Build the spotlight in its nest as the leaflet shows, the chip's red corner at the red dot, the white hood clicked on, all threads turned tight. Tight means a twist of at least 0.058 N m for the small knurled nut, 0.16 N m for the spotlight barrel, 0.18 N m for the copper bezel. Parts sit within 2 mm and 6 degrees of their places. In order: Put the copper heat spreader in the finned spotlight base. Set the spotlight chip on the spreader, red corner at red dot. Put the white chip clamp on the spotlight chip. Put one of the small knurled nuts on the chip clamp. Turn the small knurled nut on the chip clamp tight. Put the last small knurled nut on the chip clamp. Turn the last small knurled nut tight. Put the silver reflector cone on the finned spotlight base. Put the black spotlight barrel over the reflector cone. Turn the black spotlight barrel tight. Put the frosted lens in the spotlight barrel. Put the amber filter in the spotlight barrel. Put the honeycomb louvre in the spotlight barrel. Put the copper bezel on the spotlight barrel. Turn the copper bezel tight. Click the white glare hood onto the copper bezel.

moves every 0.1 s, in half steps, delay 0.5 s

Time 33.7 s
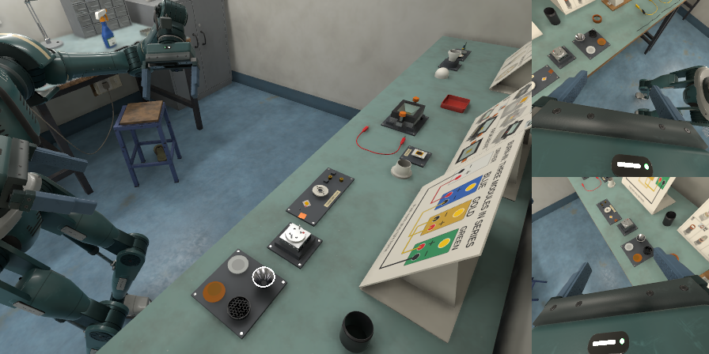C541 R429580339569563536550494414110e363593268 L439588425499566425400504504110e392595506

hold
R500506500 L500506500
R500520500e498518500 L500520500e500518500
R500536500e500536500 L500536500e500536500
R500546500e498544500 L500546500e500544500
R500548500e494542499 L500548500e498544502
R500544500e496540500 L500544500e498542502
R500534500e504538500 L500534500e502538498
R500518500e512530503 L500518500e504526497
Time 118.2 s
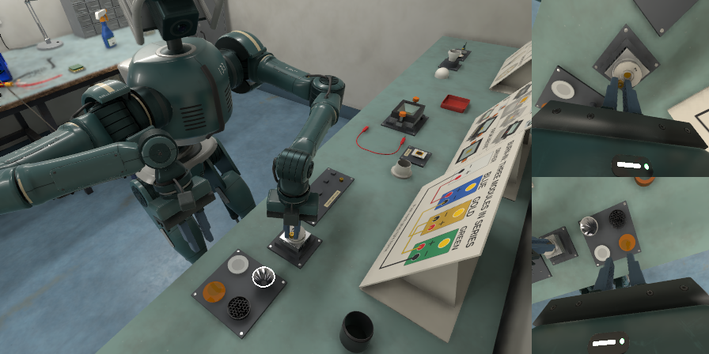C541 R464630347525594476428501430024e381581331 L511653369500600499599500485010e537596440

L500502502500390500500
L498502500500390500500
L500502502502392500500
L500500502500400502500
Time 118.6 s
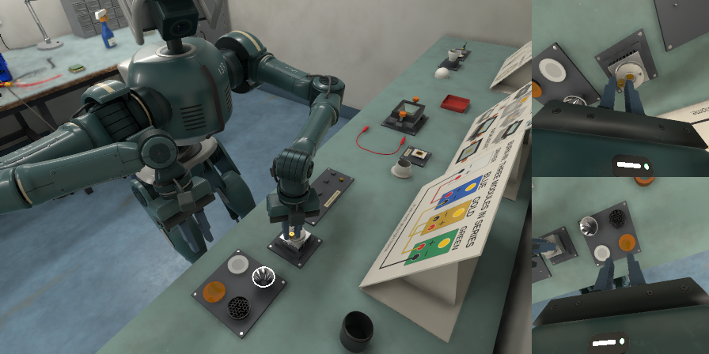C541 R464630347525594476428501430024e381581331 L511653368499600499596501528016e537597440

L498502500500436502500
hold
L498502500500496500500
L498500500500500500491
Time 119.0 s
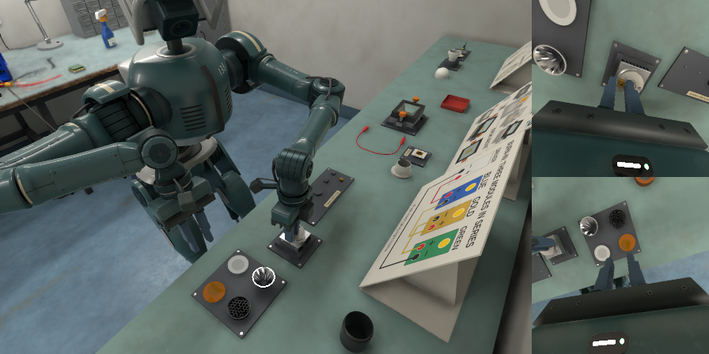C541 R464630347525594476428501430024e381581331 L511653368501600499544501590016e537598440

hold
hold
hold
L500502498500500500497
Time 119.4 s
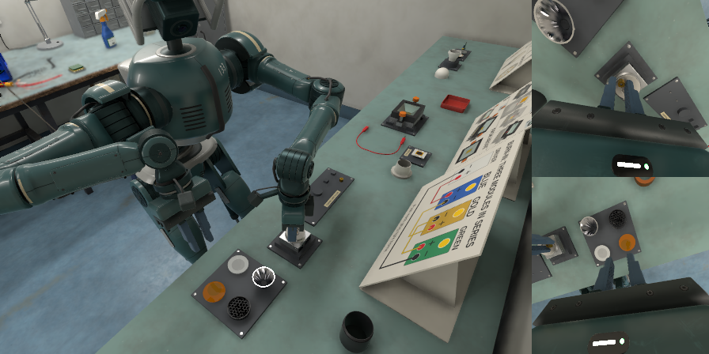C541 R464630347525594476428501430024e381581331 L511653369500600499506501600016e537598440

L500502498500500500497
L500502498498500500497
hold
hold
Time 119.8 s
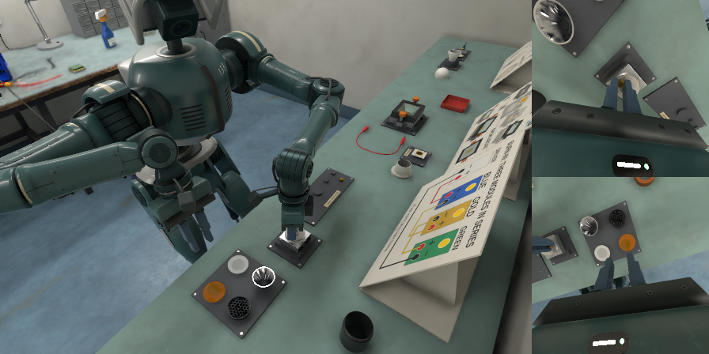C541 R464630347525594476428501430024e381581331 L511653369500600500506500600010e537598440

L500502498500524500500
L500502498500548500500
L500502498500556500500
L500502498500552500500
L500502498500532500500
L500502498498512500500
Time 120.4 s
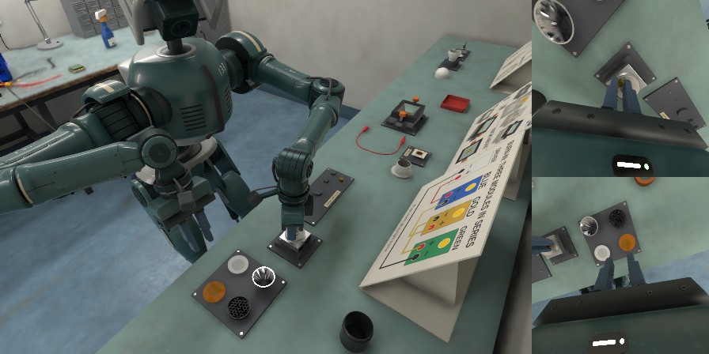C541 R464630347525594476429501430024e381581331 L511653369500600499506501600010e537598440

hold
hold
hold
L500502498500522500500
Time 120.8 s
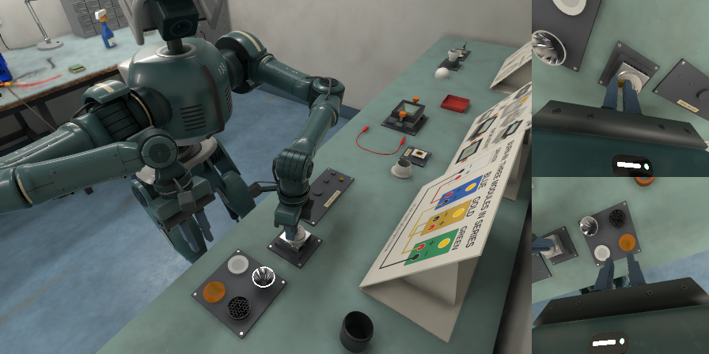C541 R464630347525594476428501430024e381581331 L511653369500600500542500591010e537598440

L500502498500540500500
L500502498500530500500
hold
hold
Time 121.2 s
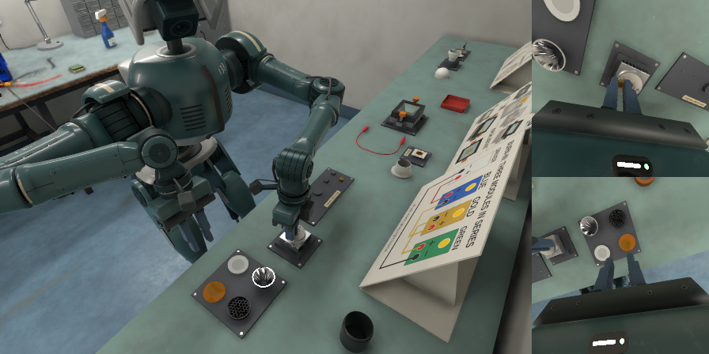C541 R464630347525594476428501430024e381581331 L511653369500600499546501589010e537598440

L500502498498522500500
L500502498498540500500
L500502498500530500500
hold
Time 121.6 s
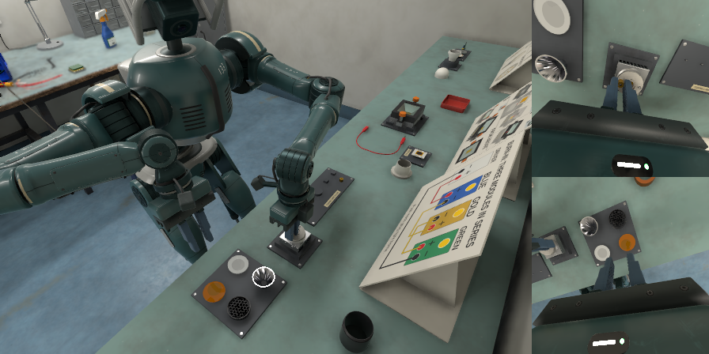C541 R464630347525594476428501430024e381581331 L511653369500600500562500578010e537598440

hold
L500500498500522500490
L500500498500540502500
L498502498498530502500
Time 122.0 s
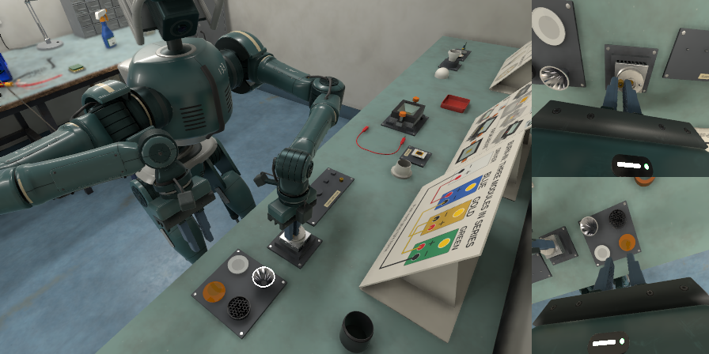C541 R464630347525594476428501430024e381581331 L511653369500600499575500566010e537597440

hold
L498502500500502500500
hold
hold
